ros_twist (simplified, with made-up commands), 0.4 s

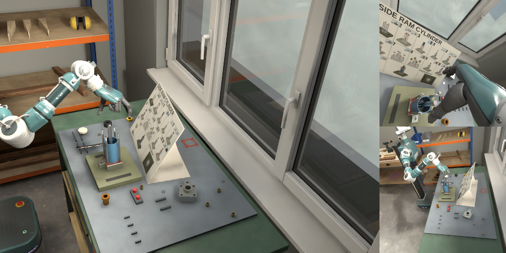R 572 -425 1083, 1 0 -100, 91 -42 1, 96, tips 15 -13 123, 24 106 124, 6 106 126, -10 40 66, -21 39 60. Base. Camera 227 -1722 1920, 39 73 -56, 90 -44 6

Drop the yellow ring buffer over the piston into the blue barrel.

twist: {linear: {x: 0.014, y: 0.014, z: -0.001}, angular: {x: -0.01, y: 0.01, z: 0.00}}
gripper: {position: 0.096}
thumb: {thumb_x: 0.000, thumb_y: 0.000, thumb_z: 0.000}
index: {index_x: 0.000, index_y: 0.000, index_z: 0.000}
middle: {middle_x: 0.000, middle_y: 0.000, middle_z: 0.000}
ring: {ring_x: 0.000, ring_y: 0.000, ring_z: 0.000}
little: {little_x: 0.000, little_y: 0.000, little_z: 0.000}
cmd_vel: {linear: {x: 0.124, y: 0.141}, angular: {z: 0.006}}
